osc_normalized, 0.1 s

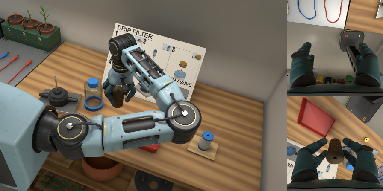R 383 -264 195, 0 1 -100, -45 89 0, 36, tips 18 -26 131, 19 26 131, -19 27 131, -19 -27 131. L 287 329 234, 0 0 -100, 0 -100 0, 112, tips 19 66 131, 19 -66 131, -19 -66 131, -19 66 131. Base. Camera -304 -441 896, 71 9 -69, 23 -97 11

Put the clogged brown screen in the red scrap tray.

[-0.019, -0.117, -0.081, 0.000, 0.000, 0.000, 0.36, 0.000, 0.000, 0.000, 0.000, 0.000, 0.000, 0.000, -0.009, -0.009, 0.000, 0.006, 0.000, 0.000, 0.000, 0.000, 0.000, 0.000, 0.000, -1.00, 0.000, 0.000, 0.000, 0.000, 0.000, 0.000, 0.000, 0.000, 0.000, 0.000, 0.000, 0.000, 0.000, 0.000, 0.000]
